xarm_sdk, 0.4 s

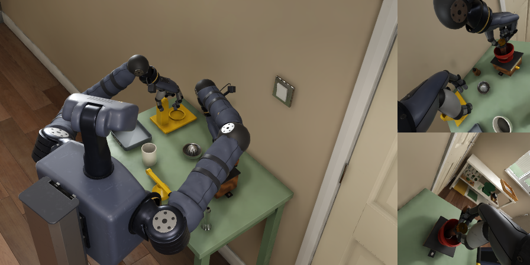R 560 -58 202, 0 0 -100, -29 -96 0, 20, tips 16 31 123, 24 65 125, 6 66 124, -10 40 63, -21 39 57. L 549 187 256, 0 0 -100, -85 52 0, 35, tips 15 -22 124, 24 -72 125, 6 -72 125, -10 -40 66, -21 -39 59. Base. Camera -521 -722 1449, 59 42 -68, 62 -78 5
right.set_servo_cartesian([560.1, -58.3, 201.8, -180.0, -0.1, -17.0])
right.set_gripper_position(174)
right.move_thumb(16.0, 30.6, 123.5)
right.move_index(24.2, 64.8, 124.7)
right.move_middle(5.6, 65.8, 124.1)
right.move_ring(-10.0, 39.9, 63.5)
right.move_little(-21.3, 39.1, 56.6)
left.set_servo_cartesian([549.0, 187.4, 256.3, 179.8, -0.1, -121.3])
left.set_gripper_position(307)
left.move_thumb(15.1, -22.1, 124.1)
left.move_index(23.7, -71.6, 125.3)
left.move_middle(5.9, -71.9, 125.1)
left.move_ring(-10.2, -40.2, 66.1)
left.move_little(-21.1, -38.9, 59.4)
base.move(0.0, 0.0, 0.0)

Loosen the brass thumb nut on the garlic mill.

right.set_servo_cartesian([559.7, -58.8, 201.6, -180.0, -0.1, -10.2])
right.set_gripper_position(41)
right.move_thumb(19.9, 66.2, 106.5)
right.move_index(21.0, 45.7, 118.1)
right.move_middle(5.1, 47.1, 116.1)
right.move_ring(-10.0, 39.9, 60.0)
right.move_little(-20.6, 40.0, 53.6)
left.set_servo_cartesian([548.7, 186.9, 256.7, 179.8, -0.1, -121.3])
left.set_gripper_position(305)
left.move_thumb(15.2, -22.7, 124.2)
left.move_index(23.6, -71.7, 125.2)
left.move_middle(5.8, -72.0, 125.0)
left.move_ring(-10.3, -40.3, 65.4)
left.move_little(-20.7, -38.9, 59.5)
